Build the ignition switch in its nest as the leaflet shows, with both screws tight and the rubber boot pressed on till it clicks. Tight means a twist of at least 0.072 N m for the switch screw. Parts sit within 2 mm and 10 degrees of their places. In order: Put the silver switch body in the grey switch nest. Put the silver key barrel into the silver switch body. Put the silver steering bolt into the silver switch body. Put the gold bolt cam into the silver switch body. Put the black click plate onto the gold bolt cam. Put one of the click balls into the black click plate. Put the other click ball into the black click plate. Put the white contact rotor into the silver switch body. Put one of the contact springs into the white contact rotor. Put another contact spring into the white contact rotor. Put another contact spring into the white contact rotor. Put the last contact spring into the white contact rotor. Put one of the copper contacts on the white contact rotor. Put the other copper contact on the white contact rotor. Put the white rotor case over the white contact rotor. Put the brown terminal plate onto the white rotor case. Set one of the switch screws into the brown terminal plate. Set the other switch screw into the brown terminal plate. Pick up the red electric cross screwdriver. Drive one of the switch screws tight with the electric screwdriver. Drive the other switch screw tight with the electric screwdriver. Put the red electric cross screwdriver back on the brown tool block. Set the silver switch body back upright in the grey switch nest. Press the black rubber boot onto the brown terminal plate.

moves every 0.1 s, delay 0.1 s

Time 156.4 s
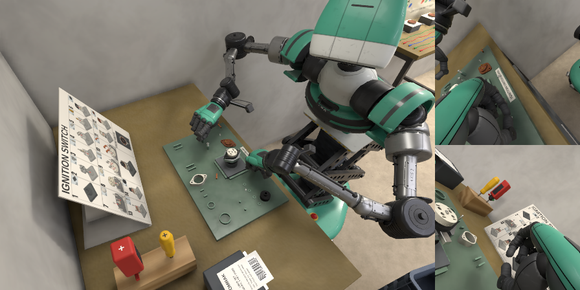C548 R480666402455579458470442424002t518534606i518560608m506543574r490540566l479539560e517643526 L532682379500600499542499409000t518462606i519447608m507456568r490459561l479460555e613654324

L494474503e489488500
L488469505500499500500
L483472507500493500500
L480480509500487500500
L475484512500483500500
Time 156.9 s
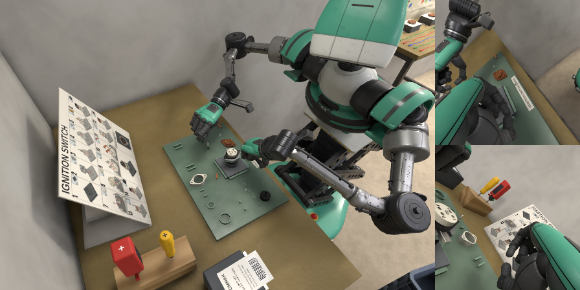C548 R480666402455579458470442424002t518534606i518560608m506543574r490540566l479539560e517643526 L526669382500600499550500413000t518462606i519447608m507456568r490459561l479460555e606649325

L470484514500482500500
L467485515500482500500
L468486514500483501500
L476493511500487501500
L486502507500492501500t500497498i501503498
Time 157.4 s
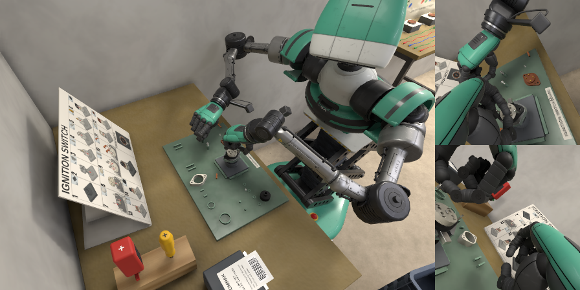C548 R480666402455579458470442424002t518534606i518560608m506543574r490540566l479539560e517643526 L511663389501600500572499431000t518462606i519447608m507456568r490459561l479460555e594644330

L494509503l500500499
L498511500
L500508500i500503499
hold
hold
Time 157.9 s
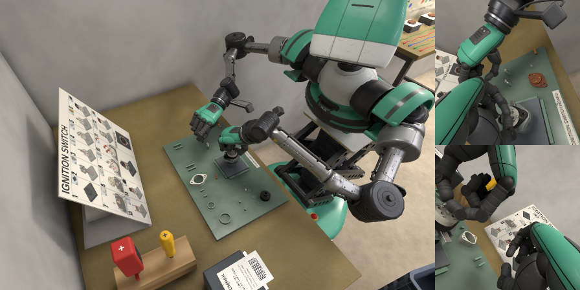C548 R480666402455579458470442424002t518534606i518560608m506543574r490540566l479539560e517643526 L509666389500600500574500433000t517462606i519447608m507456568r490459560l478460554e593646331

hold
L500501500
L500502500
L500502500
L500502500
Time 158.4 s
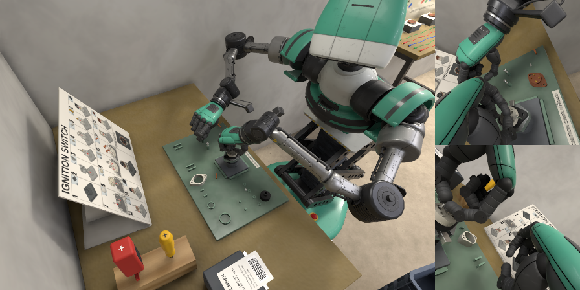C548 R480666402455579458470442424002t518534606i518560608m506543574r490540566l479539560e517643526 L509667389500600500574500433000t517462606i519447608m507456568r490459560l479460554e593646331

L500502500
L500503500
hold
hold
hold
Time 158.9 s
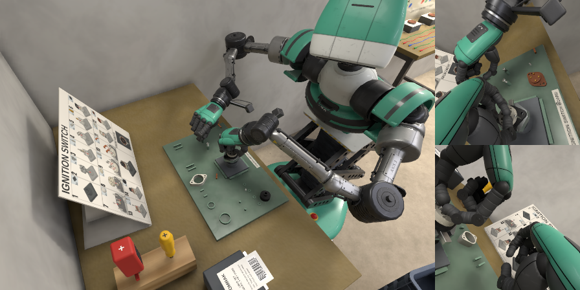C548 R480666402455579458470442424002t518534606i518560608m506543574r490540566l479539560e517643526 L509668389500600500574500433000t517462606i519447608m507456568r490459560l479460554e594647331

hold
hold
Lt500498499i500502498
Lt500499500i500501500
Lt500501500i500499500
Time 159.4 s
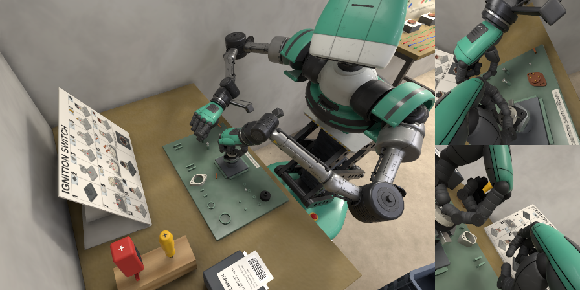C548 R480666402455579458470442424002t518534606i518560608m506543574r490540566l479539560e517643526 L509668389500600500574500433000t517462606i519447608m507456568r490459560l479460554e594647331

Lt500502500i500498500
Lt500503500i500497500
Lt500502500i499495500m500500502r500500502l500500502
Lt501500500r500500503l500501504
Lt500499500i500498500r500499503
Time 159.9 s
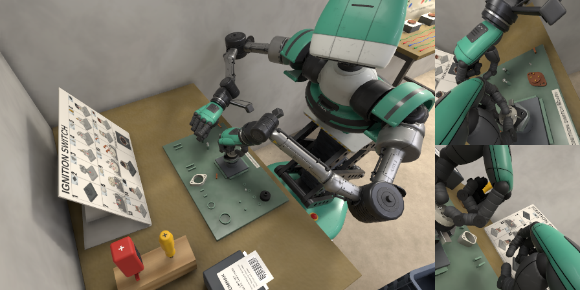C548 R480666402455579458470442424002t518534606i518560608m506543574r490540566l479539560e517643526 L509668389500600500574500433000t518464606i518442608m507456569r490459562l478460556e594647331

Lm499500502r500500502
Lr500500502l500500502
Lm500500502
Lm500500502
Lm500500502r500501501l501500500
Lm500500502
L501497498t500502500i499499500
L502493495
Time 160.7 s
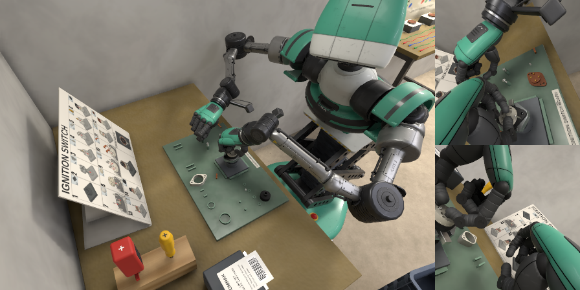C548 R480666402455579458470442424002t518534606i518560608m506543574r490540566l479539560e517643526 L509668389500600500574500433000t517464606i519442608m506456574r490460566l479461559e594647331

L505493488500504500500
L508498480500510500500e510498494
L510503471500515500500e514500492
L513506462500518500500
L514508460500520499500
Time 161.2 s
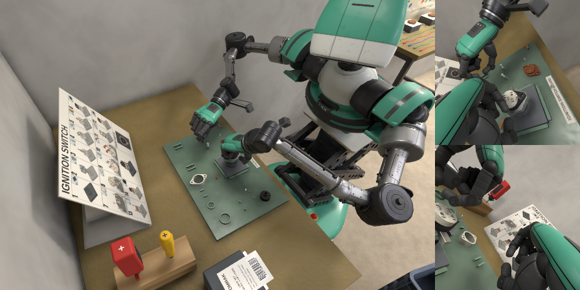C548 R480666402455579458470442424002t518534606i518560608m506543574r490540566l479539560e517643526 L513668378499600500561500420002t517465607i518441608m506456574r490460566l479461559e599646328

L513507463500521499500
L510514471500516500500
L507527480500508500500
L504534489
L502530495
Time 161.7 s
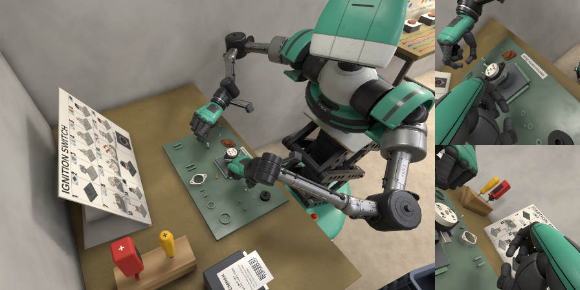C548 R480666402455579458470442424002t518534606i518560608m506543574r490540566l479539560e517643526 L518678364500600500542500409002t517465607i518441608m506456574r490460566l479461559e604651327

L501518499
L500508500
hold
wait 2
L500502500
L501505500
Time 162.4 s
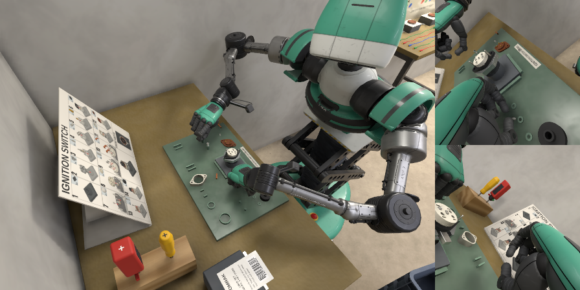C548 R480666402455579458470442424002t518534606i518560608m506543574r490540566l479539560e517643526 L518683364500600500542500409002t517465607i518441608m506456574r490460566l479461559e605653327

L501507500
L500507500
hold
hold
hold
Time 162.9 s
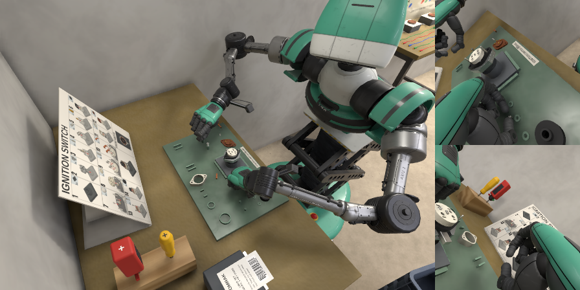C548 R480666402455579458470442424002t518534606i518560608m506543574r490540566l479539560e517643526 L518686364500600500542500409002t517465607i518441608m506456574r490460566l479461559e605654327

hold
L501500500
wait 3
L500499500
hold
hold
Lt500495500i501506500
hold
Li501506499
Li500504499
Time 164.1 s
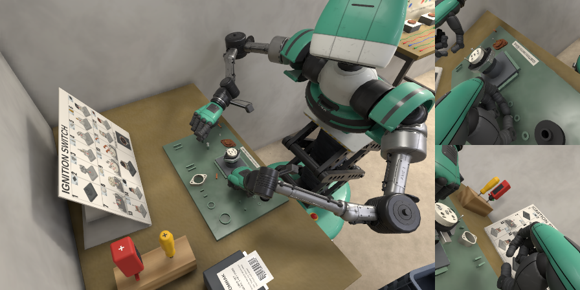C548 R480666402455579458470442424002t518534606i518560608m506543574r490540566l479539560e517643526 L518686364500600500542500409000t517461607i519446608m506456574r490460566l479461559e605654327

Lt500501499i500501499
Lt501498498i501503498m500500498r500500498l500500499
Lm500500497r500500497l500500497
Li500503499m500500497
L501498500m500500497r500500497l500500497
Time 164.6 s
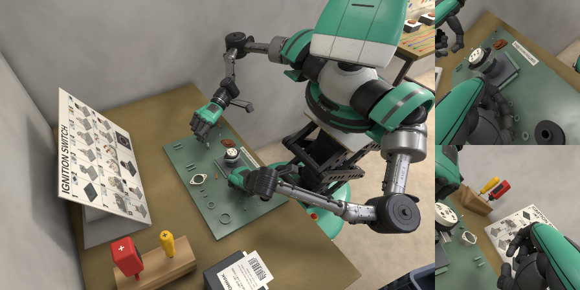C548 R480666402455579458470442424002t518534606i518560608m506543574r490540566l479539560e517643526 L518686364500600500542500409000t518462606i519447608m506456571r491460563l479461557e605654327

L501496500m500500497r500500497
L500493500i501504498m500500497l500499498
L500492500
L500493501t500497498i501503498m500500498r499499499l500499499e499494498
hold
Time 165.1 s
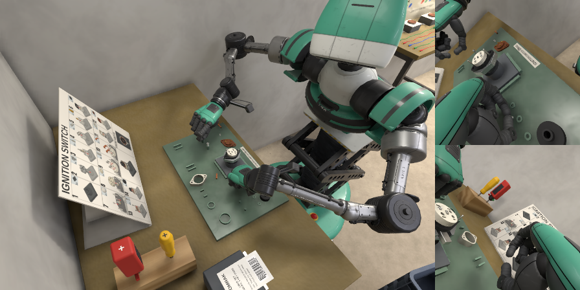C548 R480666402455579458470442424002t518534606i518560608m506543574r490540566l479539560e517643526 L518683364500600500542500409000t518462606i519448608m507456567r491460560l479460554e605653327

L500498500
hold
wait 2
L500492501
L499483503
L497477510500497500500
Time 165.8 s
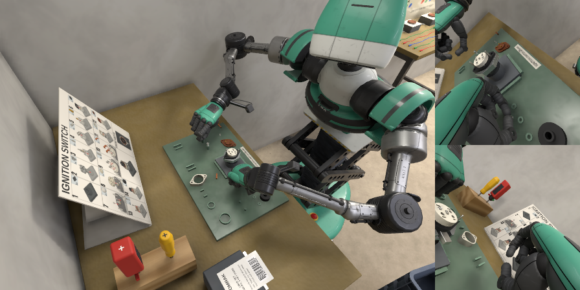C548 R480666402455579458470442424002t518534606i518560608m506543574r490540566l479539560e517643526 L518681364500600500542500409000t518462606i520448608m507456566r490459560l478459554e604651326

L494477519500493500500
L489476532500487500500
L485474541500482501500
L484474547500480501500
L484475546500480500500e477485510
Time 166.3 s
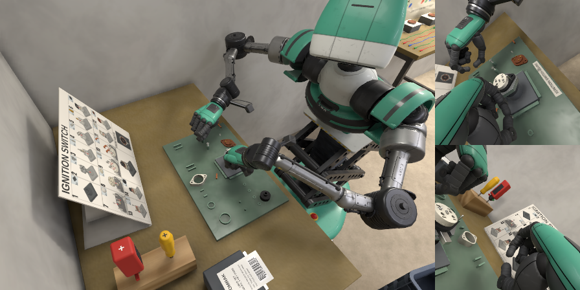C548 R480666402455579458470442424002t518534606i518560608m506543574r490540566l479539560e517643526 L514670376500600500556500417000t518462606i520448608m507456566r490459560l478459554e599648328

L488484536500485500500e481487509
L492495524500490500500
L497506511
L499510504
L500508499
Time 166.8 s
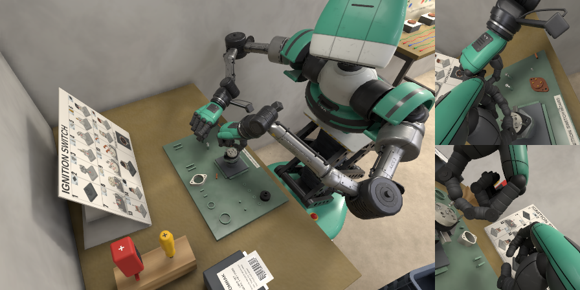C548 R480666402455579458470442424002t518534606i518560608m506543574r490540566l479539560e517643526 L508665392500600499574499433000t518462606i520448608m507456566r490459560l478459554e592644332

hold
hold
hold
L500501500
L499502501
L499503501
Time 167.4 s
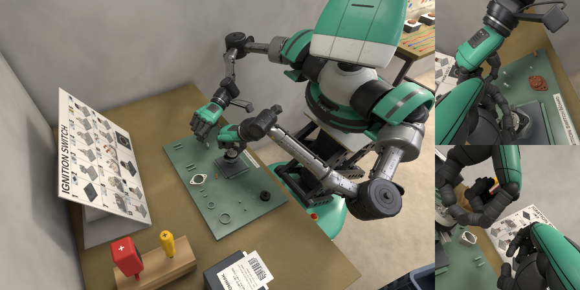C548 R480666402455579458470442424002t518534606i518560608m506543574r490540566l479539560e517643526 L508667391500600499574499432000t518462606i520448608m507456566r490459560l478459554e592645332

L500503500
L501503500
L501502500
L500501500
hold
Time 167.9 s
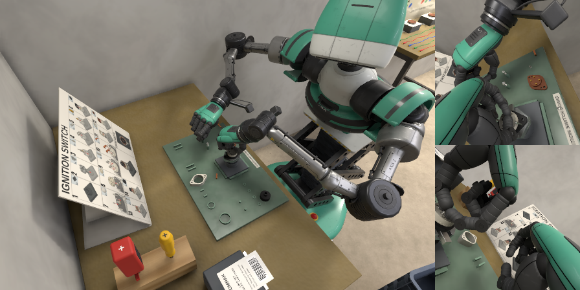C548 R480666402455579458470442424002t518534606i518560608m506543574r490540566l479539560e517643526 L508668391500600499574499432000t518462606i520448608m507456566r490459560l478459554e592645332

hold
hold
Lt500498499i500502499
Lt501500500i500501500
Lt500501500i500499500
Lt500502500i500498500
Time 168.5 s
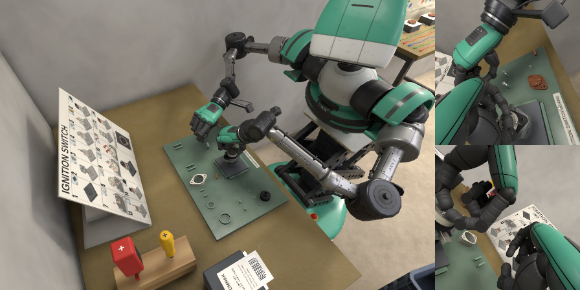C548 R480666402455579458470442424002t518534606i518560608m506543574r490540566l479539560e517643526 L508668391500600499574499432000t518462606i519448608m507456566r490459560l478459554e592646332

Lt500503500i500496500
Lt499501500i499495500m500501504r500500502l500501502
Lm500500506r500499503l501502503
Lt500499500m500500506r500500504
Lm500500502r500500502l501501502
